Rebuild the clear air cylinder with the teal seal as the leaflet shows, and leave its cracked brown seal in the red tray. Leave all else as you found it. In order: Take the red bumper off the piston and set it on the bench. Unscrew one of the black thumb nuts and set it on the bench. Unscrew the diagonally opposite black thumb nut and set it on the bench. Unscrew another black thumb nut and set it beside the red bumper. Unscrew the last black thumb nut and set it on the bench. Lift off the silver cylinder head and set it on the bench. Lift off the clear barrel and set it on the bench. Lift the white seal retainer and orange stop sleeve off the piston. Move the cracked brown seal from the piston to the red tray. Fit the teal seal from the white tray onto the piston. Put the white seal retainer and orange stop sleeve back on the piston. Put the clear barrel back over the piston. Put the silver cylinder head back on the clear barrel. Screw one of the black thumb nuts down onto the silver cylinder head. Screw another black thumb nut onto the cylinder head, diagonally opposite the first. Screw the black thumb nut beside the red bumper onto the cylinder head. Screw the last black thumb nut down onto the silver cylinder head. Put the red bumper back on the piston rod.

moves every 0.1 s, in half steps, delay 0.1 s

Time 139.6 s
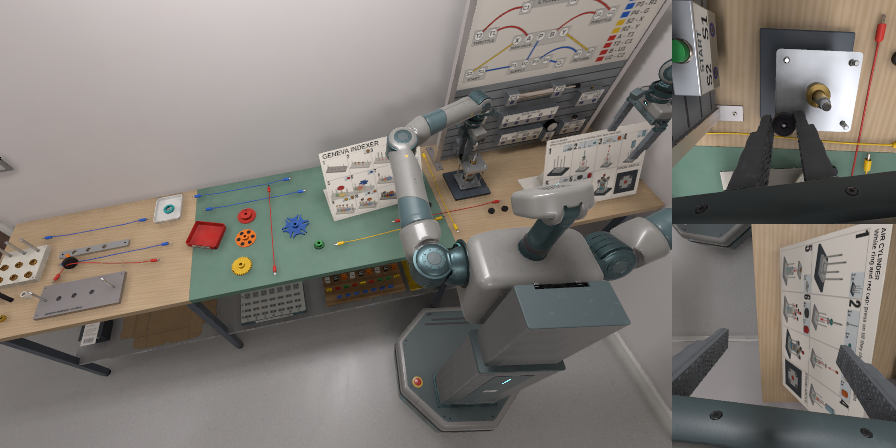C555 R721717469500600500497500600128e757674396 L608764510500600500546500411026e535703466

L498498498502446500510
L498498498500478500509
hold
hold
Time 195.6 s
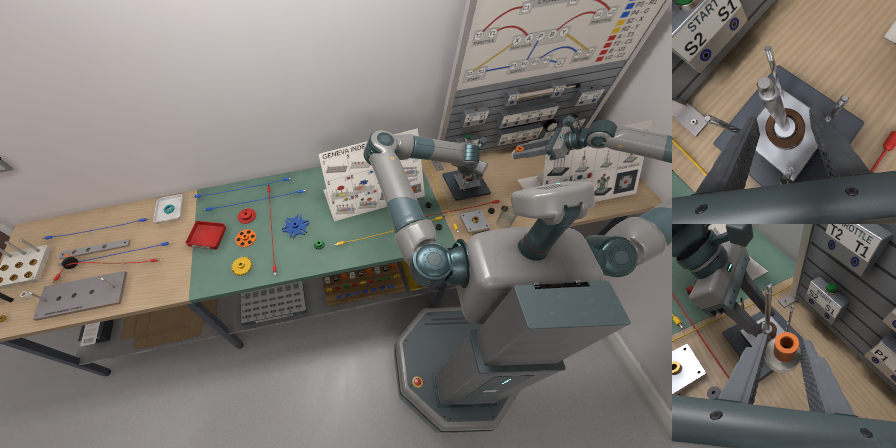C555 R651743492437564543556500583040e759694410 L619783505530584545582500443060e517703462

hold
L498502498
hold
hold
L498498498500500500484
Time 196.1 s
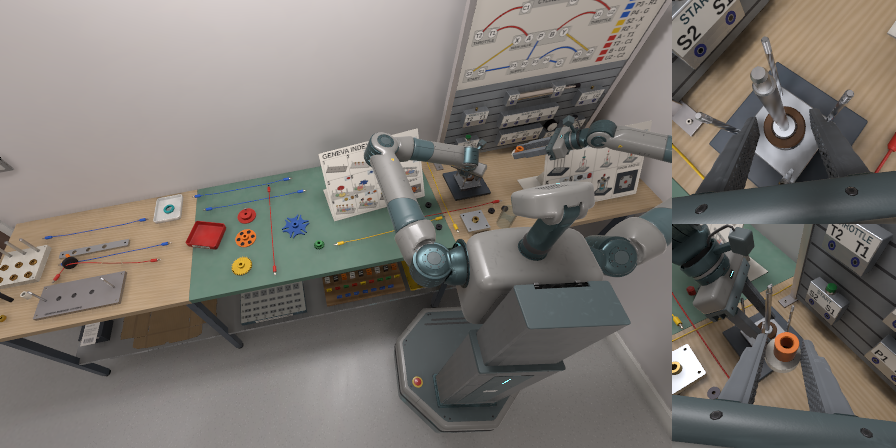C555 R650743492437564543556500583040e759694410 L619786505531584545582500443060e518705463

hold
hold
hold
L498498498500500500493
L498498498500500500504
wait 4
L498474498e503478496
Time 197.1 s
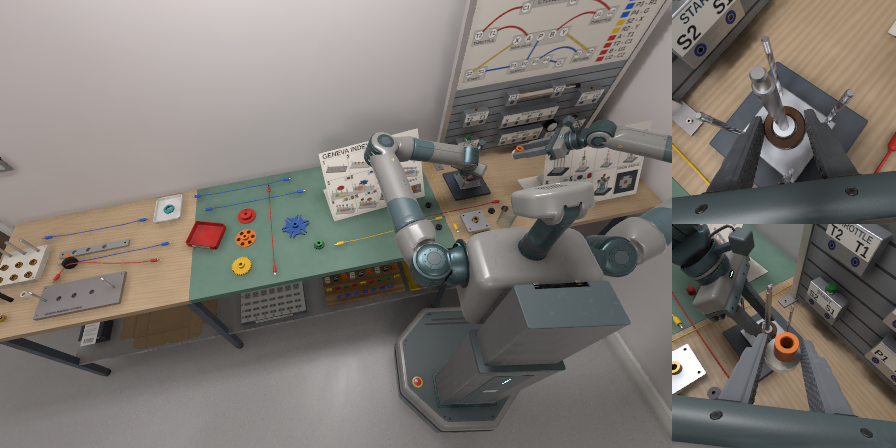C555 R650743492437564543556500583040e759694410 L619786505530584545582500443048e518705463

L498448498
L498416498
L498398498
L498386498e496428481
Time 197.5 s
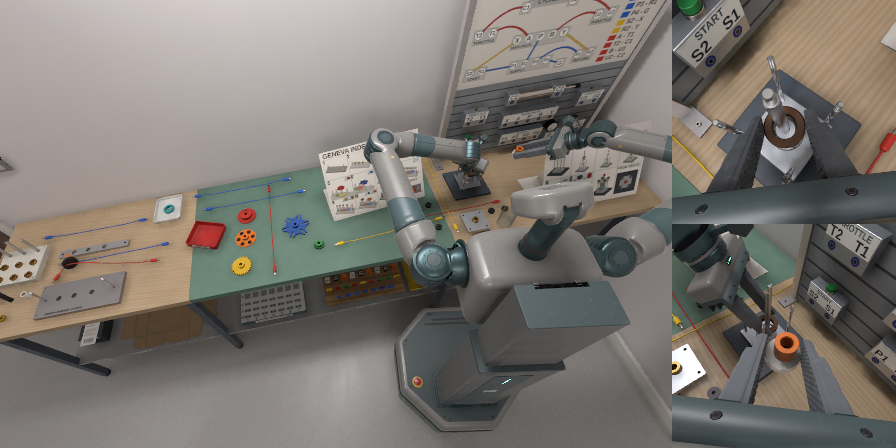C555 R650743492437564543556500583040e759695410 L619775505531584545582500443048e517697461

L498382498
L498380498
L498380498
L498378498e499434475
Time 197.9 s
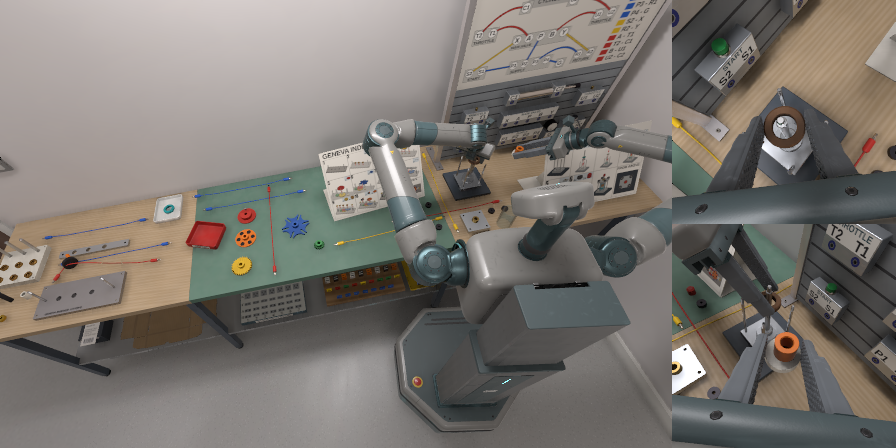C555 R650743492437564543556500583040e759695410 L619758505530584545582500443048e517688459

L498374498
L498364498
L498360498
L498374498
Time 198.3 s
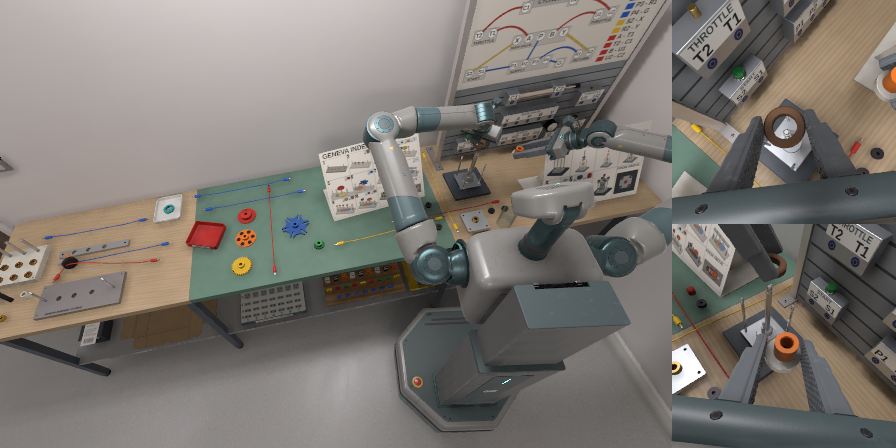C555 R650743492437564543556500583040e759695410 L619738505530584545582500443048e516677454

L498400498
L498438498
L498468498
hold
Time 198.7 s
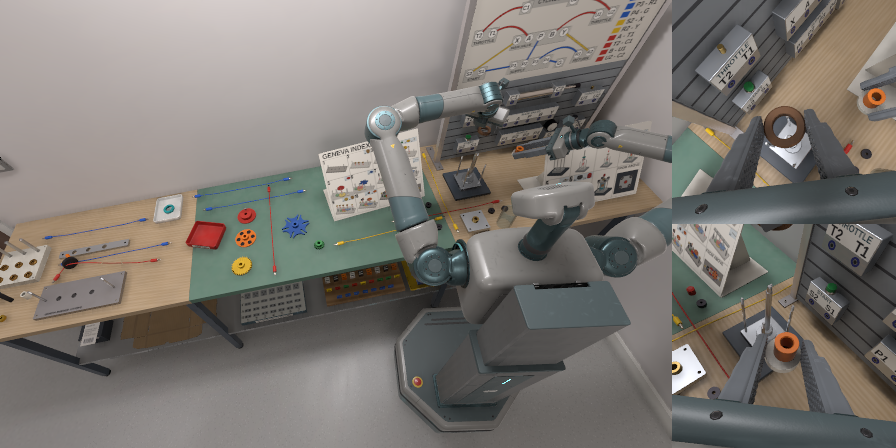C555 R650743492437564543556500583040e759695410 L619722505530584545582500443048e517670451

hold
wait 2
B500504501
B499511502
B498519503
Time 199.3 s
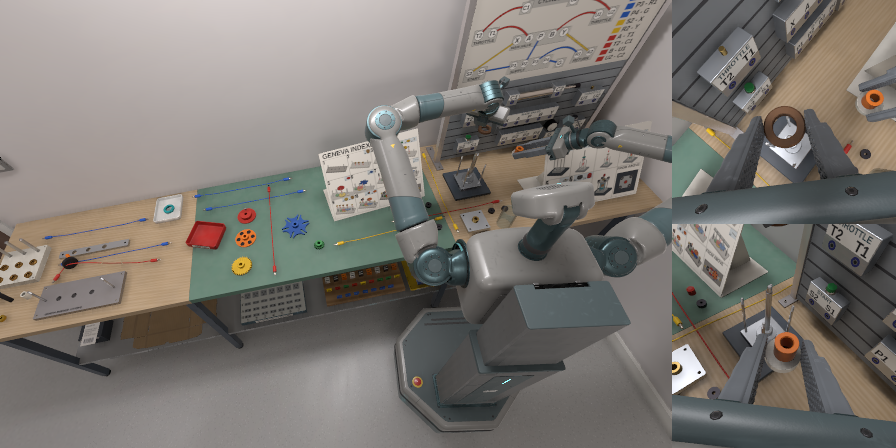C555 R650743492436564543556500583040e759694410 L619722505530584545583500444048e517669450

B498526504
B497534506
L496498497500500498500 B496541507
L497498497 B496547508
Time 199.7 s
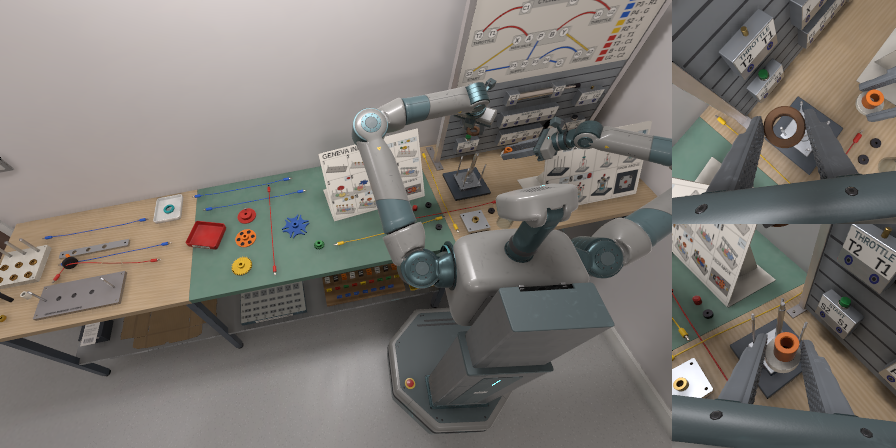C555 R637742492436564542555500584040e747694411 L606722504530584545583500445048e504669448

B496552510
B495558511
B494562511
B494566511
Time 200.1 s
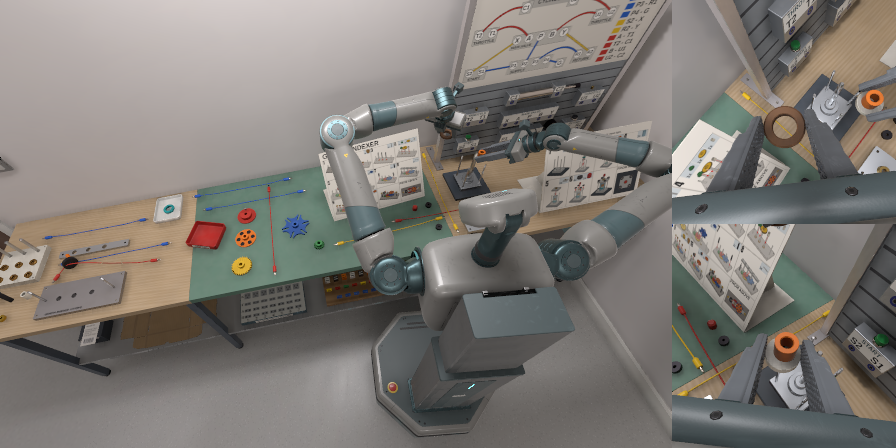C555 R611743490435564540553500585040e723694412 L579722501529584546585500447048e479670442

B494568512
B493570513
B493571513
B493572513
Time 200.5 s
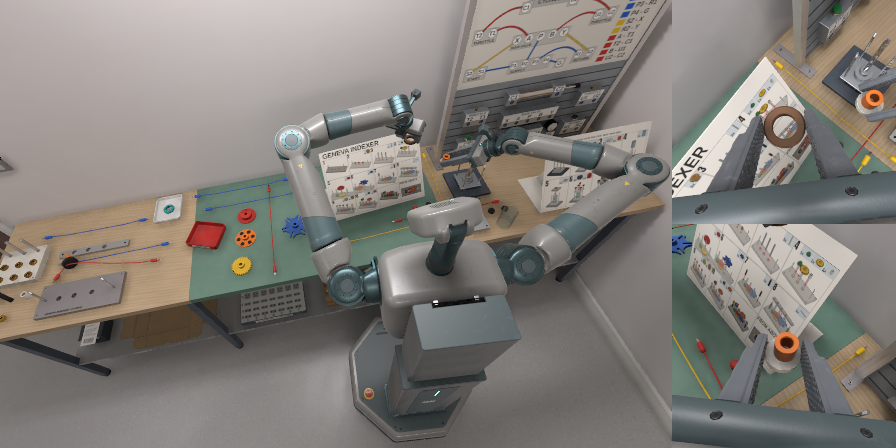C555 R576743486433564538549500587040e691694412 L544722496527584547587500450048e446669434

B494571513
B494569513
B494567512
B494564511
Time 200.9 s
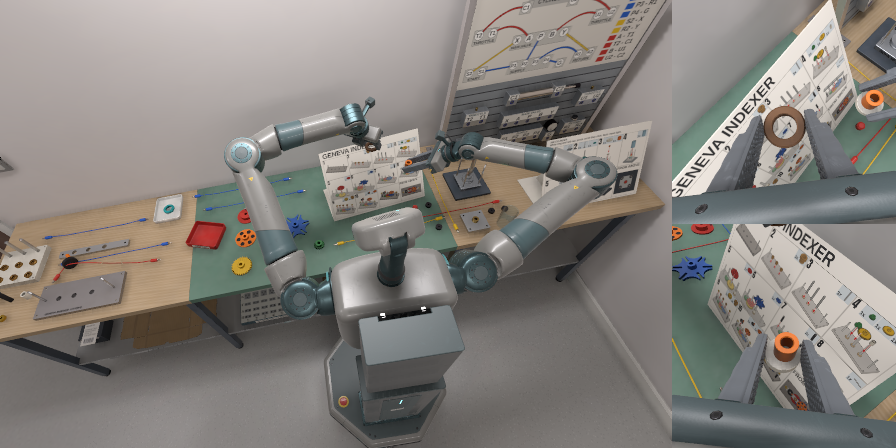C555 R536743480432564535546500589040e650695411 L504722489525584548589500454048e405670421

B494559510
B495554510
B496549509
B496544508
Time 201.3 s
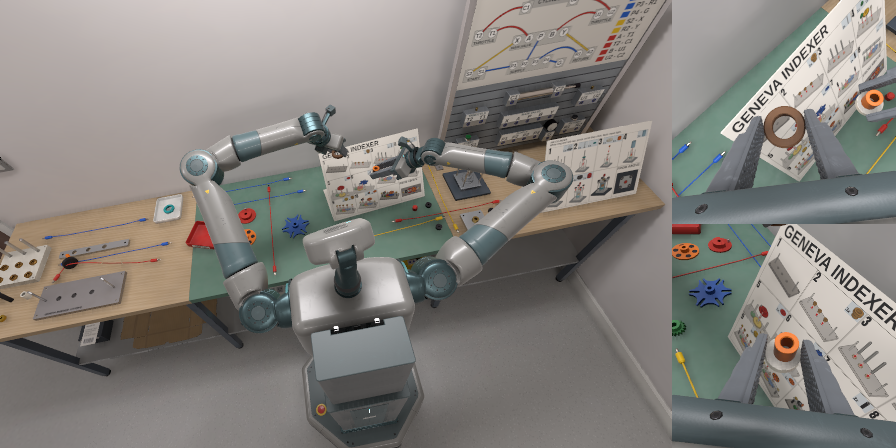C555 R510742475431564533543500590040e630695410 L477722483524584549590500456048e384669414

B497537507
B498529505
B498522504
B498514503
